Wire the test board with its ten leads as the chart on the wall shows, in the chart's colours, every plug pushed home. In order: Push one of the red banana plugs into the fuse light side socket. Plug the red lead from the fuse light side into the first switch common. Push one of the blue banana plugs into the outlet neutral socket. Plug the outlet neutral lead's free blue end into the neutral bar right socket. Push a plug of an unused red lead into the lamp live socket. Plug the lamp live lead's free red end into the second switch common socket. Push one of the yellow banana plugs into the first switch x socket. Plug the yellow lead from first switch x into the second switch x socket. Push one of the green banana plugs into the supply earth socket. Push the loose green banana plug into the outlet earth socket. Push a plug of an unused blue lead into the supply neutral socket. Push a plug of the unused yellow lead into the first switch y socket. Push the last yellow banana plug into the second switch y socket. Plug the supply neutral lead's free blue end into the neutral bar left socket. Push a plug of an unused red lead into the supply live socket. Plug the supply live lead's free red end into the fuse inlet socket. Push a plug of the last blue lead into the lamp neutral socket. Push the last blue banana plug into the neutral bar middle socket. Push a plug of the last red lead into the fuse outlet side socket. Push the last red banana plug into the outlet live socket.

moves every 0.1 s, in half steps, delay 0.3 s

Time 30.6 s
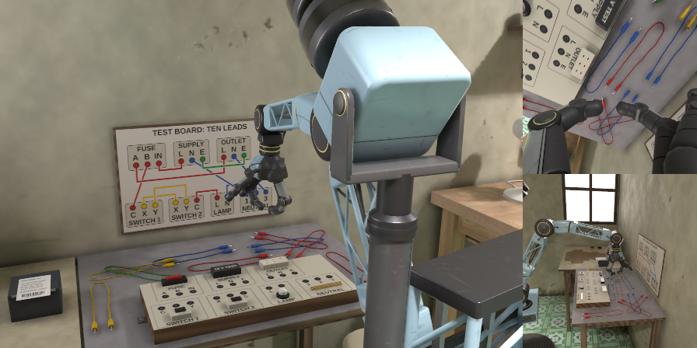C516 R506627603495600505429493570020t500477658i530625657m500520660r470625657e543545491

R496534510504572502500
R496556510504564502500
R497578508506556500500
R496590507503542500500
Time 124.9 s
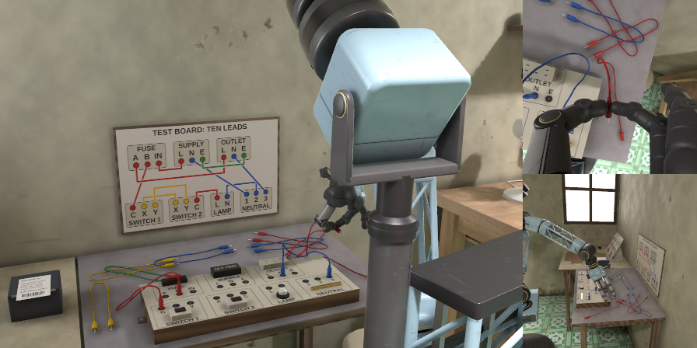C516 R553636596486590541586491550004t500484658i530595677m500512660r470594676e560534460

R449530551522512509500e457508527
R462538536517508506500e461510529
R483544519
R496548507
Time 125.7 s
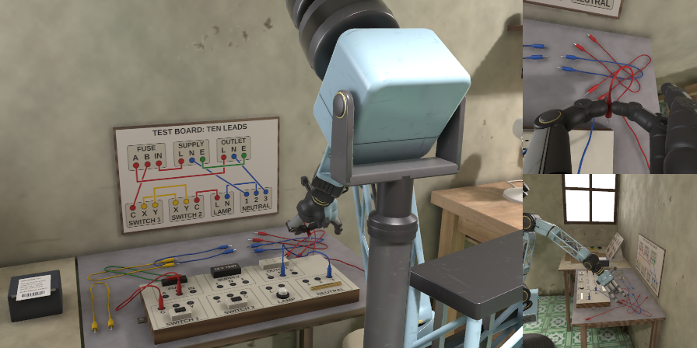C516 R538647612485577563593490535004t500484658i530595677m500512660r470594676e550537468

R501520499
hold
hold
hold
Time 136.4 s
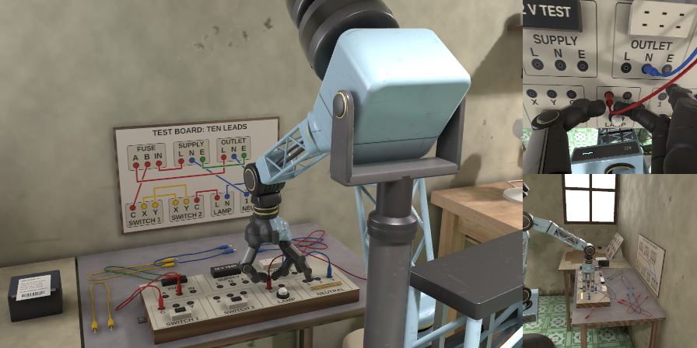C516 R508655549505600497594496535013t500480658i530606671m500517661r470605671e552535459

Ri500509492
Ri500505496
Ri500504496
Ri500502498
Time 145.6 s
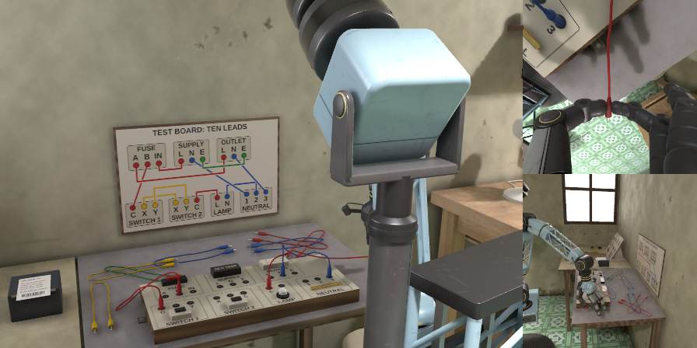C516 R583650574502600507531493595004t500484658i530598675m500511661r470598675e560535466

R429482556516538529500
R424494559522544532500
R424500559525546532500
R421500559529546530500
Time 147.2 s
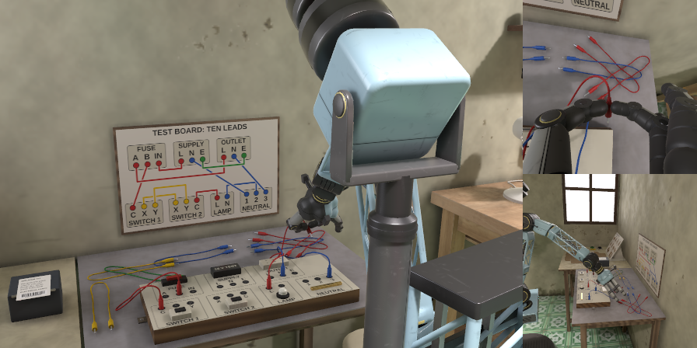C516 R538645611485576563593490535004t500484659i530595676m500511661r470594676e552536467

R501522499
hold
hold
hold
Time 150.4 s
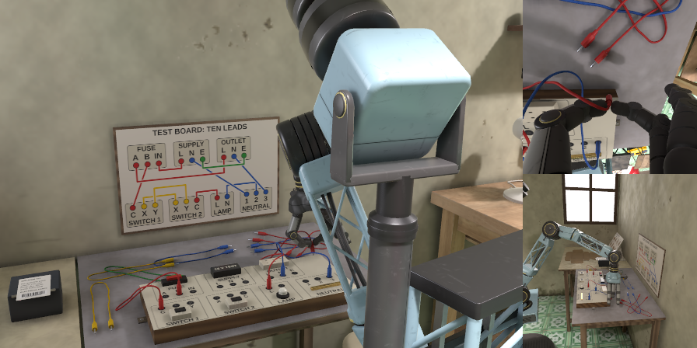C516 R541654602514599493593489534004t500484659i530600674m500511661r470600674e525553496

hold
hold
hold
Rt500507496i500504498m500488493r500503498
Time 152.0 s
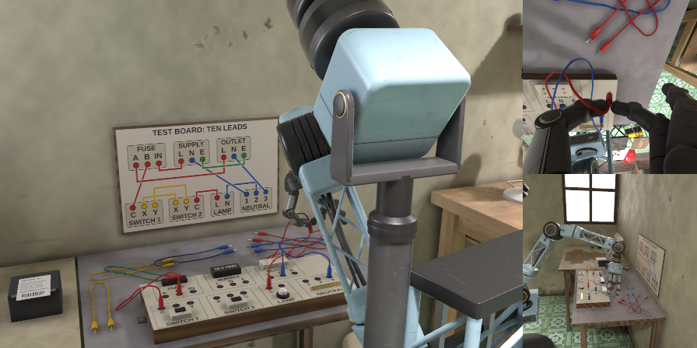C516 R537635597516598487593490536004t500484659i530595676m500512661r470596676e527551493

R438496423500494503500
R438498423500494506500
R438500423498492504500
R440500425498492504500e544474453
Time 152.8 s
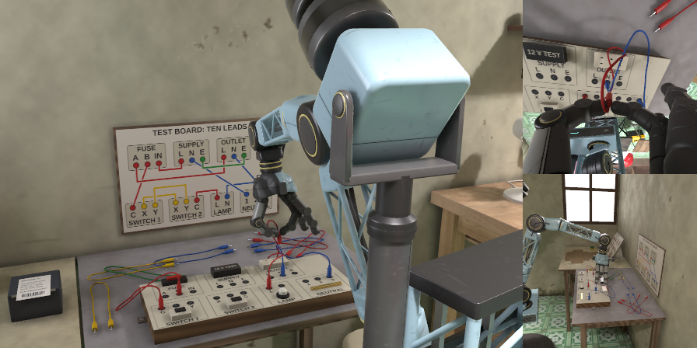C516 R512633568512599488589494545004t500484659i530595676m500511661r470594676e538539469

R443506425498494504500e529490470
R442512428498494504500e523492478
R446520435e517494483
R462528454500498503500
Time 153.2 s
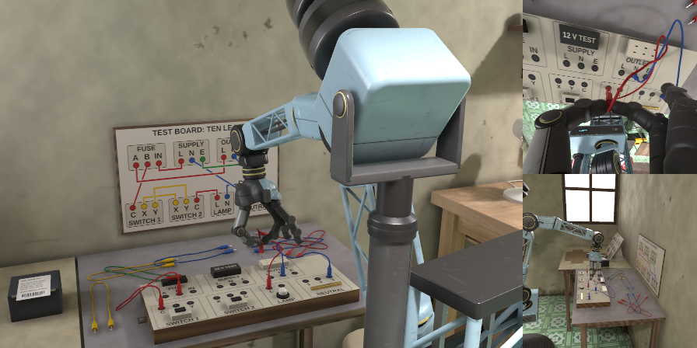C516 R500633553510599489587497548004t500484659i530595676m500511661r470594676e546536462

R477538473
R492546488499498501500
R497546497
R500540500
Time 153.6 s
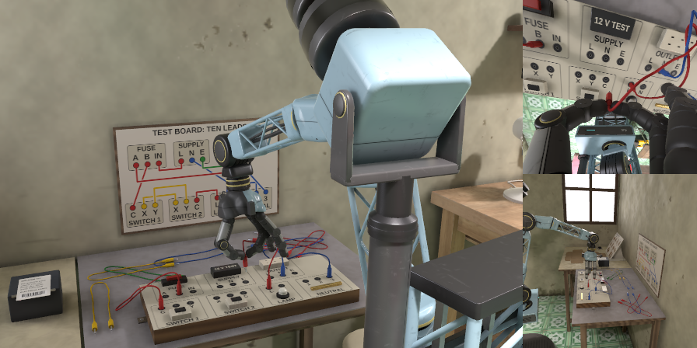C516 R492638544509599490586497550004t500484659i530595677m500511661r470594676e548536460

R500530500
R501516499
hold
hold
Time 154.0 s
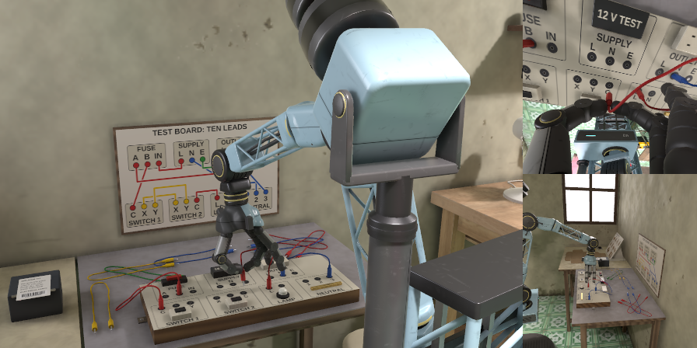C516 R491646543509599489586498551004t500484659i530595676m500512661r470594676e545536461

hold
R503504500504500504500
R503508500507500510500
R504510499510500513500
R503512500508500512500
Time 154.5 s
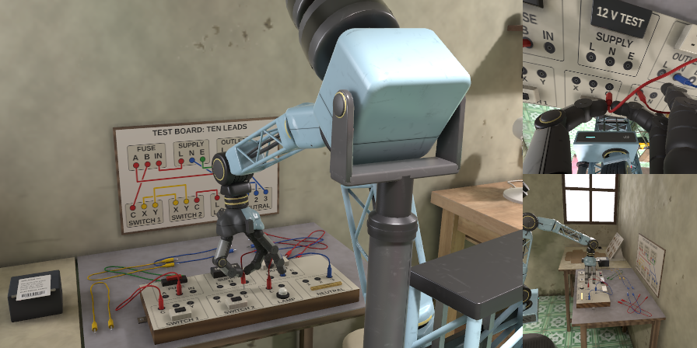C516 R491648543509599489586498551004t500484659i530595676m500512661r470594676e545536462

R501512499507500507500
R501510499
R500508500
R500510500
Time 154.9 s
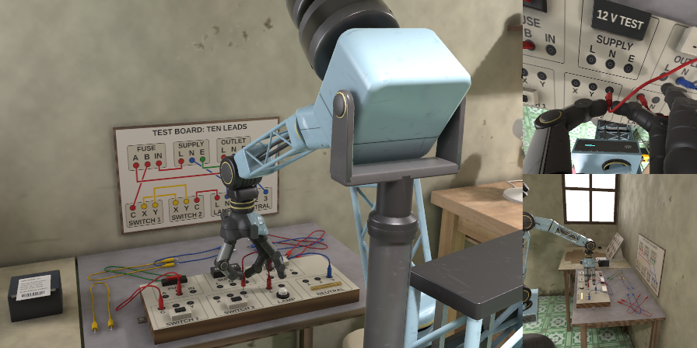C516 R492650543501600495586502551004t500484659i530595677m500512661r470594676e549535459

R500508500
R500506500
R501506501
hold
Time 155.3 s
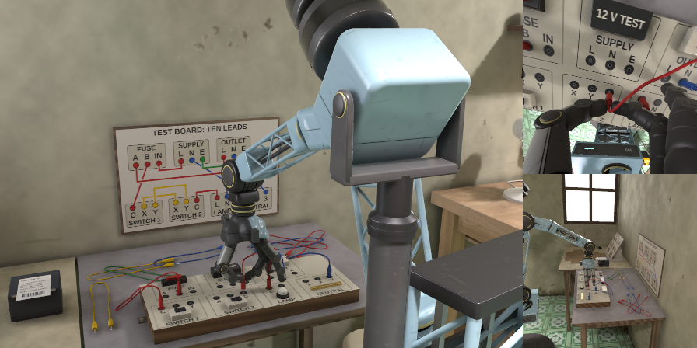C516 R491652543500600496586502551004t500484659i530595677m500512661r470594676e550535459

hold
hold
R500506500
R500510500
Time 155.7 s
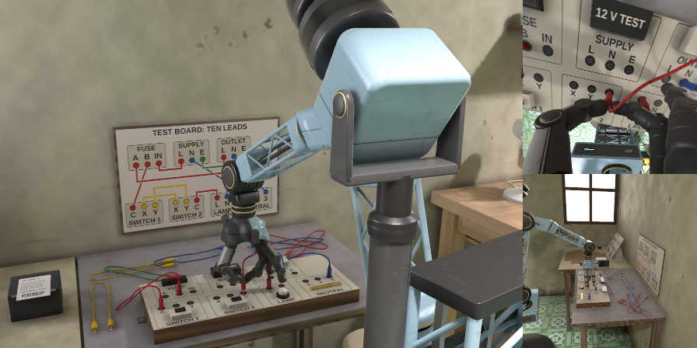C516 R492652543500600496586502551004t500484659i530595677m500512661r470594676e550535459

R500514500
R500514500
R501514499
R500516500
R500518500
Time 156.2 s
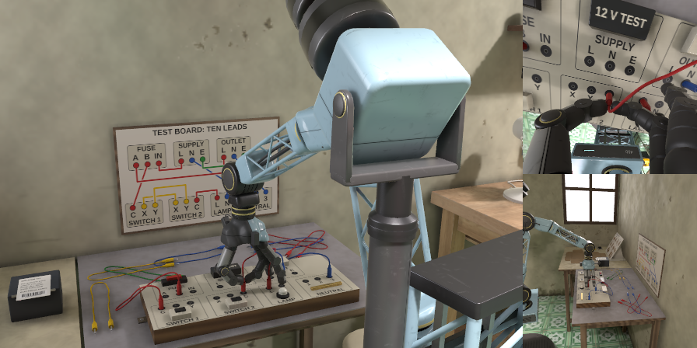C516 R491654543500600496586502551004t500484659i530595677m500512661r470594676e549535459

R500518500
R500516500
hold
hold
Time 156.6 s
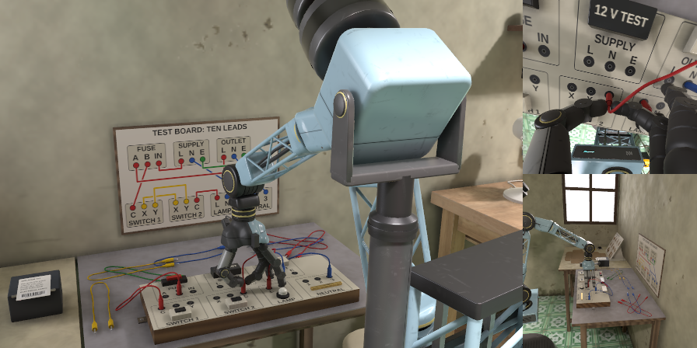C516 R491655543500600496586502551004t500484659i530595677m500512661r470594676e549535460

R500504500
R500500500t500512493m500480489
R500498500t500504498m500493497
Rt500499500m500500499
Rm500501500
Rt500499500
Rt500498500m500502500
Rt500496500m500504500
Rt500494499i500510495m500507499r500510495
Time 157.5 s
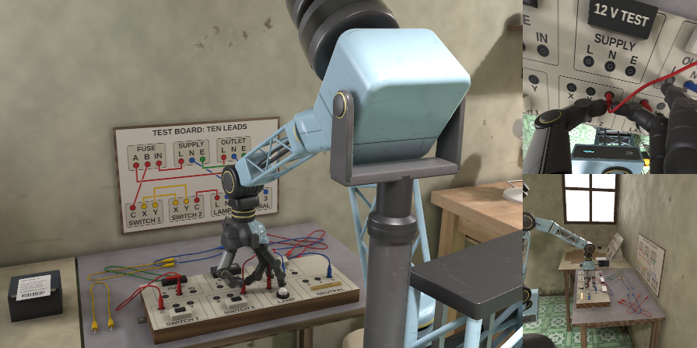C516 R491655543500600496586502551005t500483659i530595676m500512661r470594676e549535460

Rt500494499i500517491m500507499r500519489
Rt500497499i500517490r500520488
Ri500516489r500518488
Ri500513490r500511492
Ri500510492r500508494
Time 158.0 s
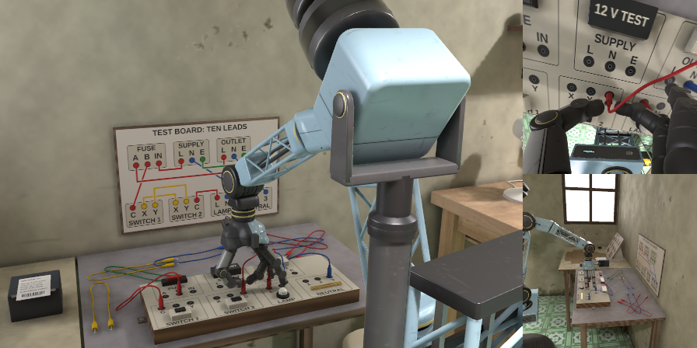C516 R491655543500600496586502551018t500478658i530607670m500519660r470608669e549535460

Ri500506495
hold
Ri500502498r500501499
hold
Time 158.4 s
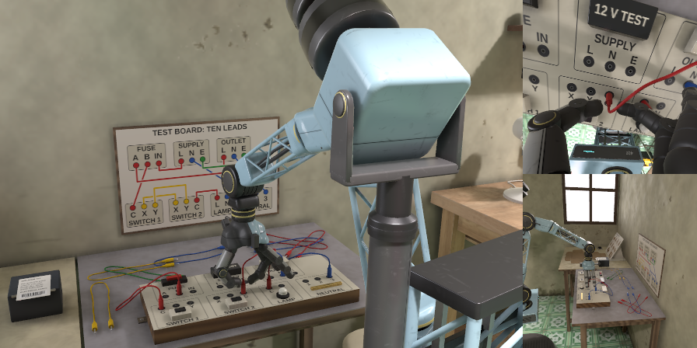C516 R491655543500600496586502551020t500477658i530622659m500520660r470623658e549535460

hold
R503494497t500497500m500504500
R504488496t500493500m500507500
R504482493t500490501m500510500
R506478492t500489500m500511500
R507472487t500488505m500511505
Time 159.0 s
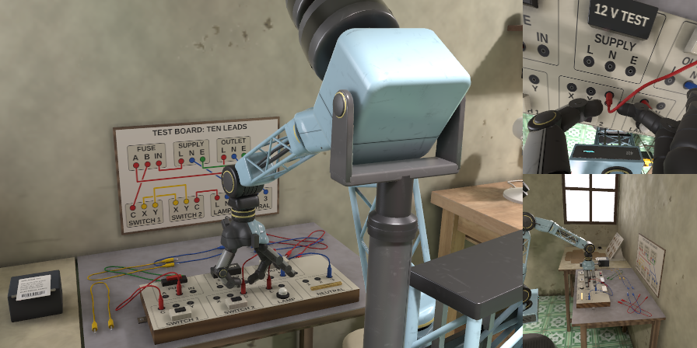C516 R492655543501600496586502551021t500477658i530624657m500521660r470625657e549535460

R510468485t500490508m500510509
R509466483
R509466483t500499503m500497496
R503460486500496500500t500508493m500492492
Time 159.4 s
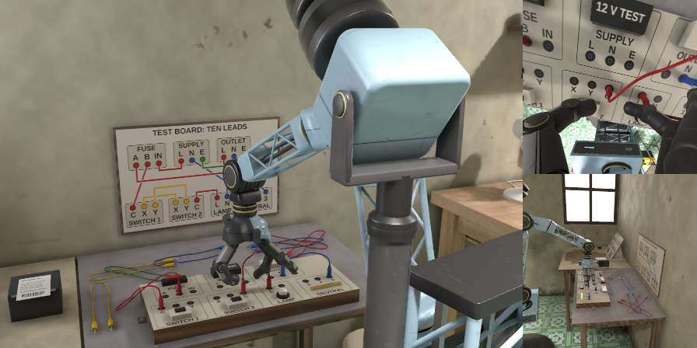C516 R493650541500600496586502551049t500463660i530624657m500536663r470625657e554534456

R492454486500488500500t500512492m500490493
R464458488500468497500t500511493m500490497
R435470487500448497500t500506497m500490500
R418484487503432497500m500495500
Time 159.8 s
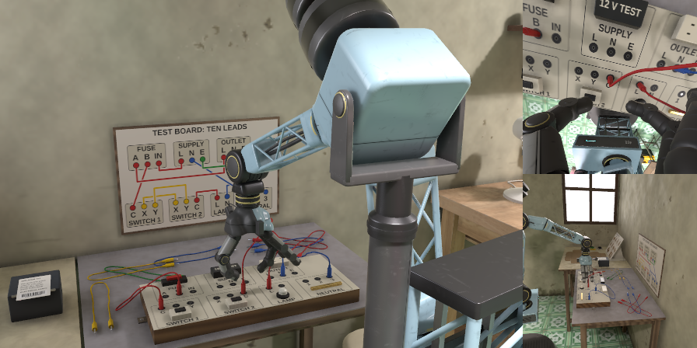C516 R494644538500600496586502551050t500461665i530624657m500535663r470625657e558534453

R418492487504424499500t500502500m500495500
R422498488504420499500t500504501
R425502488503420500500t500505501
R430500490503422500500t500504500
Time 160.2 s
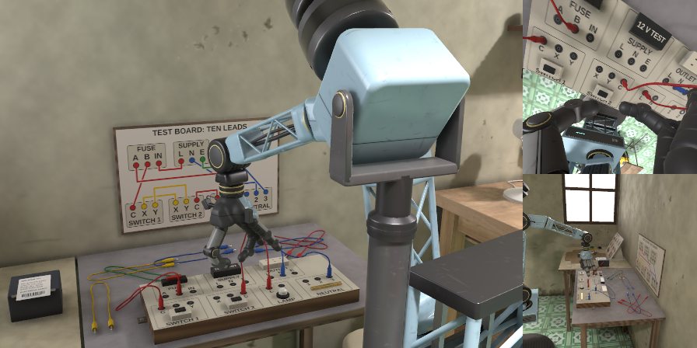C516 R482637535503600498560500580029t500472657i530624657m500524660r470625657e553534455

R431500488504422502500t500502499i500499502m500495498r500498501e477506516
R428500488504422502500t500500499i500501500m500499500r500500499
R430500490503422503500t500500499i500499501m500498499r500501500
R428500488503422503500t500501500i500500499m500502501
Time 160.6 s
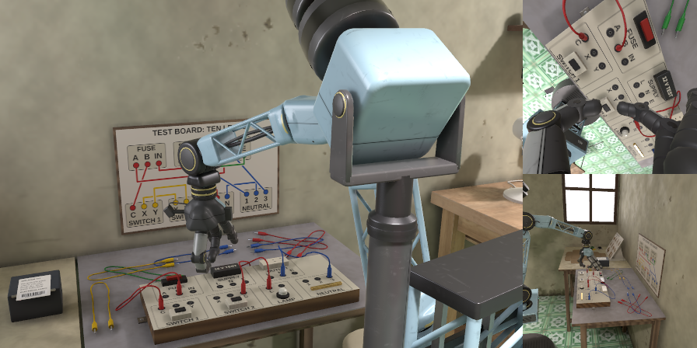C516 R469637533504600502515498599022t500476658i530624657m500521660r470625657e547535457

R430500490503422506500i500500499
R431500488503420506500i500501499
R431500488501420504500
R430500487501422504500
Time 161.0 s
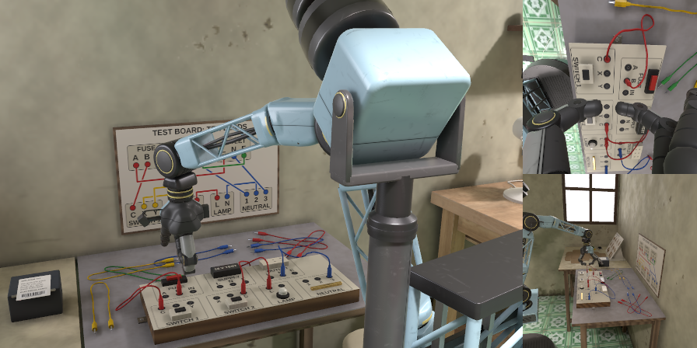C516 R454637531501600505461495592019t500476657i530624658m500519659r470625657e542537460

R428500488501422504500
R430500490500422506500
R427504490500422506500
R420510488500424506500
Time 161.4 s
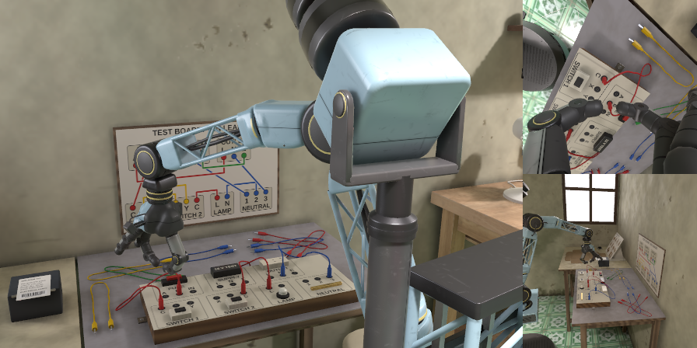C516 R440637529495600505419493558020t500477657i530625656m500520660r470624657e536539464

R414518485500426506500
R415532487498436504500
R425544488498448504500
R451556492500468503500
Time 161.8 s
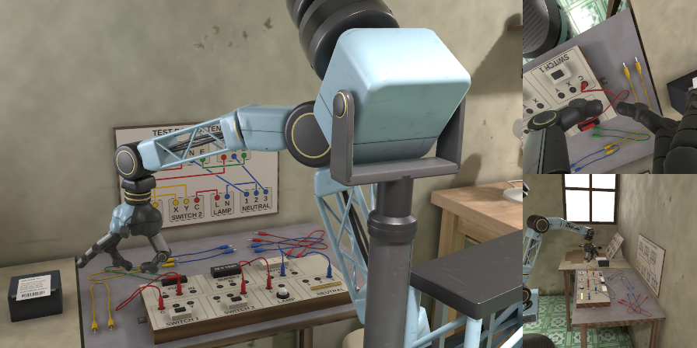C516 R425637527490600501401490507020t500477657i530625657m500520660r470624657e529542470

R476566495500484503500
R496570498
R500570500
R501562499
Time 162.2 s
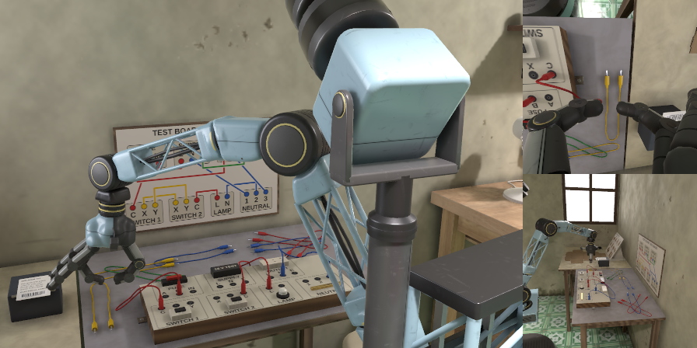C516 R410645524489599497405489470020t500477657i530625657m500520660r470624657e518549478

R501548499
R501526499
R501508501
R501500501
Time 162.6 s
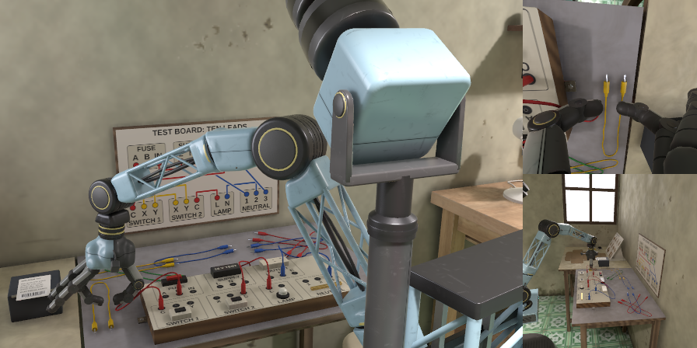C516 R409660524489599496406488468020t500477657i530625657m500520660r470624657e514552481

hold
hold
R500514500
R501530499
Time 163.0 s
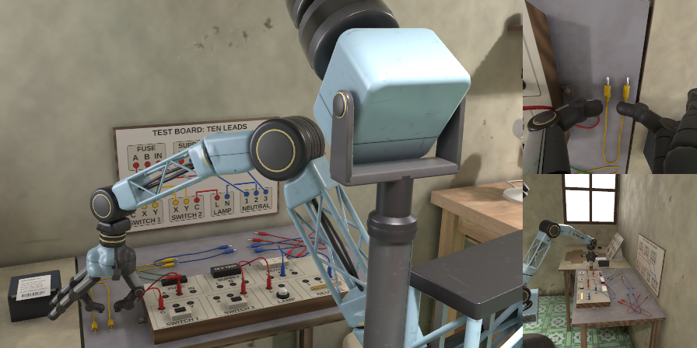C516 R409663524488599496406488468020t500477657i530625657m500520660r470624657e514552481

R501538499500498500500
R500534500
R501524501
R501518501
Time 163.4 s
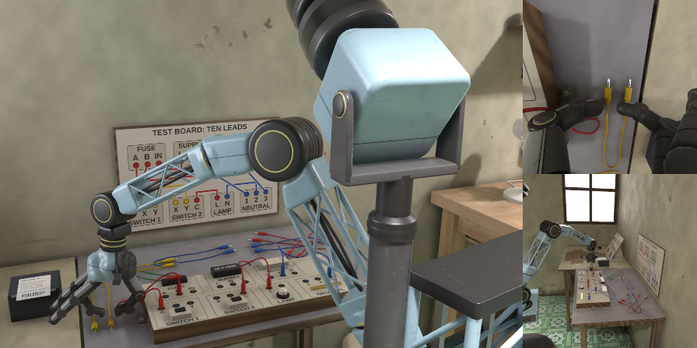C516 R409666524489599496406488468020t500477657i530625657m500520660r470624657e514552482

hold
hold
Rt500500501
hold
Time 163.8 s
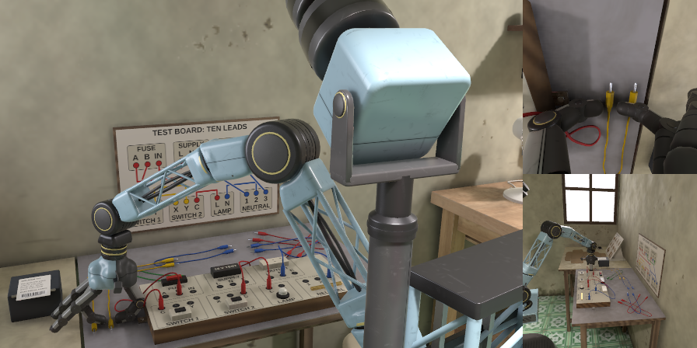C516 R409670524489599496406488468020t500477657i530625657m500520660r470624657e512554483

hold
hold
Rm500501501
hold
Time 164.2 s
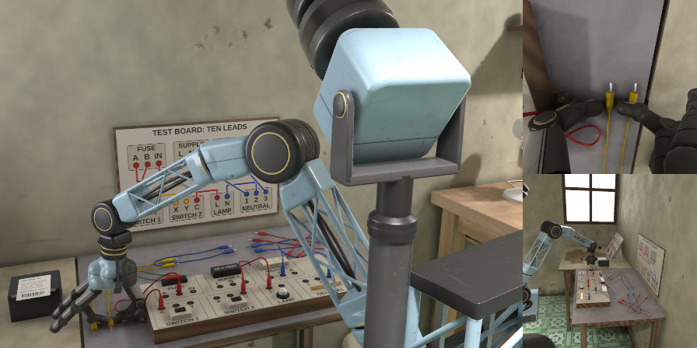C516 R409670524489599497406488468019t500478658i530625657m500520660r470624657e512554483

Rt500499501
hold
R500502500
Rt500503500m500496500
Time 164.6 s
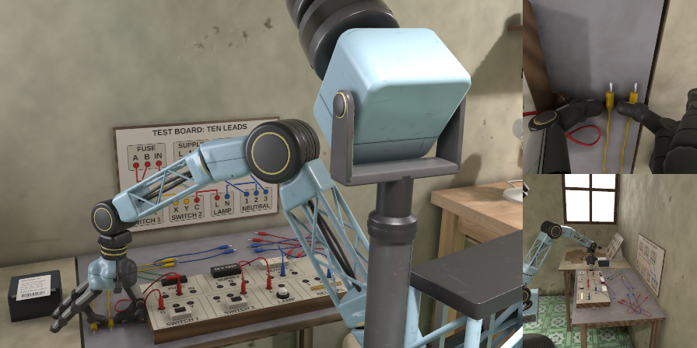C516 R409670524489599497406488468019t500478658i530625657m500520660r470624657e512554483

Rt500505500m500495500
Rm500495500
R500500500t500504500m500495500
Rt500503500m500495500
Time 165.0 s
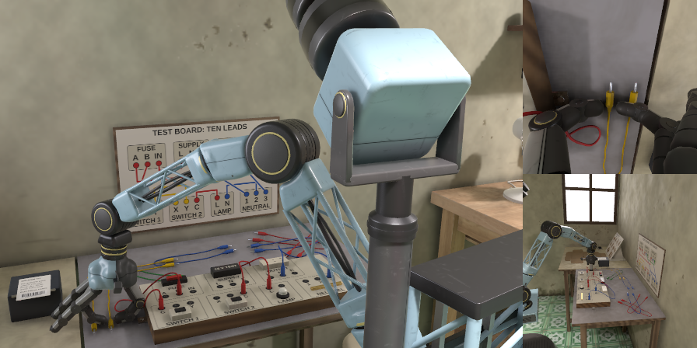C516 R409670524489599496406488468017t500479658i530625657m500519660r470624657e512554483

Rt500503500m500495500
Rt500499500m500499500
Rt500502499i500497503m500496498r500498502
Rt500503498i500493506m500494497r500493506
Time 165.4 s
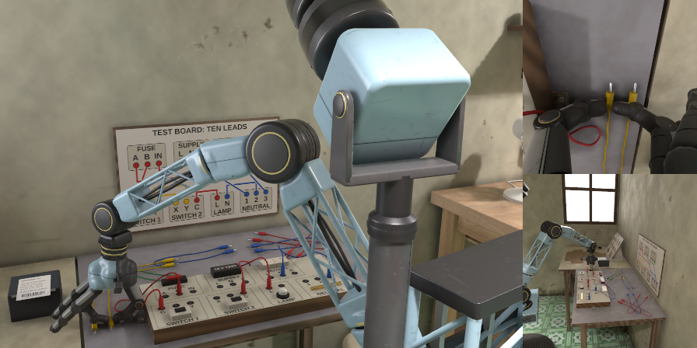C516 R409671524488599496406488468007t500483658i530625657m500513660r470624657e512554483

Ri500493506r500493506
Ri500492506r500492506
Ri500492506r500492506
Ri500492506r500492506
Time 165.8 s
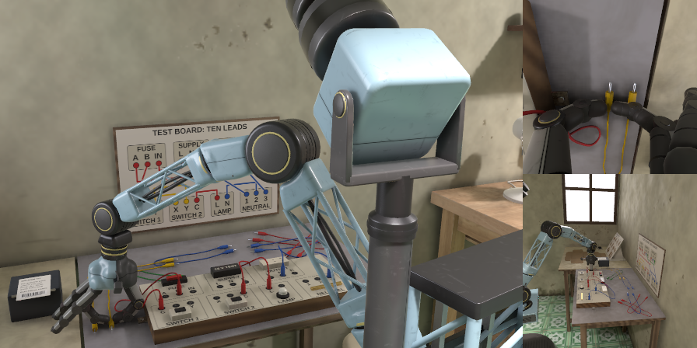C516 R409670524488599496406488468005t500483658i530620661m500512660r470620661e512553483

Ri500492505r500492505
Ri500492505r500492505
Ri500495503r500495503
Ri500499500r500499500
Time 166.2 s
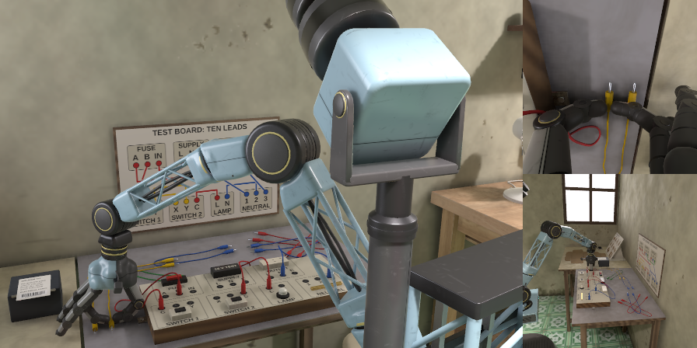C516 R409670524488599496406488468005t500484657i530610668m500512660r470610669e512553483

R500496500i500504497r500504497
R500492500i500506496r500506496
R500484500t500503499i500506497r500506496
R500468500i500503498m500494497r500503498
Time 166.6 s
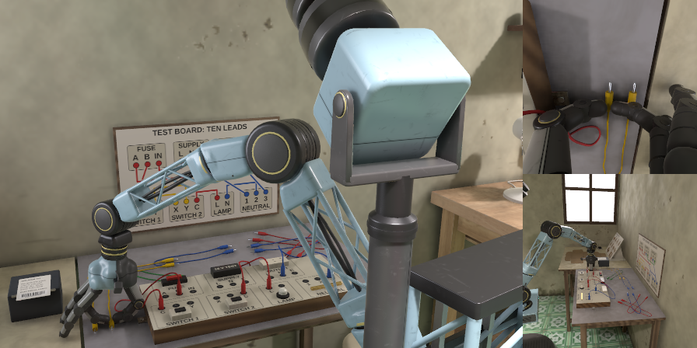C516 R409670524488599496406488468005t500484657i530605671m500512660r470605671e512553483

R500448500t500504498i500499500r500501500
R500428500t500505498i500498501m500493496r500498501
R500416500i500497502m500492496r500497502e516484479
R503410503t500506497i500497502m500491495r500496503
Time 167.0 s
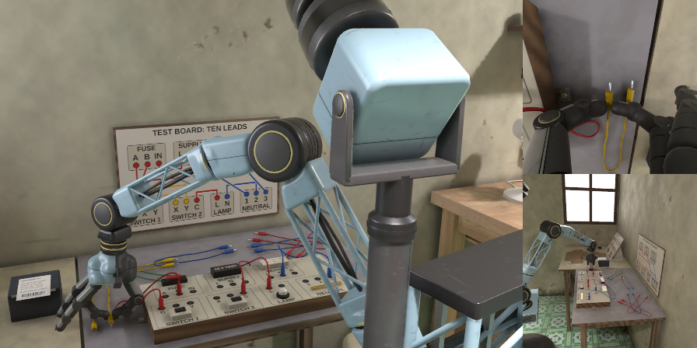C516 R409666524488599496406488468004t500484658i530611667m500511660r470611667e513553482

R503410509503500500500i500496503m500490495r500496503
R509420527508502503500i500496503m500489494r500495503
R514432544515502505500t500507497i500495503m500488494
R521454563527502508500t500508496m500488493r500496502
